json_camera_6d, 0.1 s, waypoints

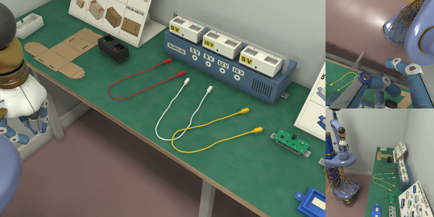R -250 53 711, 2 70 72, -71 -49 50, 31, tips 0 28 104, 18 11 147, -18 11 147. Base. Camera 877, -1 -70 -72
{"arm": {"position": [-0.250, 0.053, 0.711], "rotation": [-0.700, 0.521, -0.488, -0.714, -0.494, 0.496], "gripper": 0.031, "thumb": [0.000, 0.028, 0.104], "index": [0.018, 0.011, 0.147], "middle": [-0.018, 0.011, 0.147]}, "base": [0.000, 0.000, 0.000]}

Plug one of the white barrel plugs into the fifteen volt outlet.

{"arm": {"position": [-0.247, 0.053, 0.712], "rotation": [-0.700, 0.520, -0.490, -0.714, -0.495, 0.495], "gripper": 0.031, "thumb": [0.000, 0.028, 0.102], "index": [0.019, 0.011, 0.147], "middle": [-0.019, 0.011, 0.147]}, "base": [0.036, -0.033, 0.020]}
